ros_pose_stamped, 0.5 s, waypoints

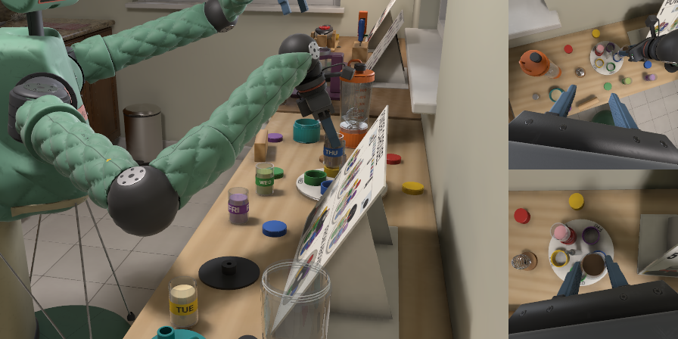R 735 -438 146, 39 -6 -92, -14 -99 0, 43. L 712 -171 404, 25 -33 -91, -80 -61 0, 61. Camera 306 -1674 575, 18 91 -36, 98 -20 0
right_pose: {position: {x: 0.7353, y: -0.4384, z: 0.1462}, orientation: {x: 0.977, y: -0.071, z: 0.201, w: 0.014}}
right_gripper: {position: 0.0427}
left_pose: {position: {x: 0.7118, y: -0.1707, z: 0.4043}, orientation: {x: 0.876, y: -0.434, z: 0.187, w: 0.094}}
left_gripper: {position: 0.0607}

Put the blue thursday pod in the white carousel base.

right_pose: {position: {x: 0.7350, y: -0.4429, z: 0.1142}, orientation: {x: 0.977, y: -0.070, z: 0.203, w: 0.015}}
right_gripper: {position: 0.0328}
left_pose: {position: {x: 0.7117, y: -0.1705, z: 0.4044}, orientation: {x: 0.876, y: -0.434, z: 0.187, w: 0.094}}
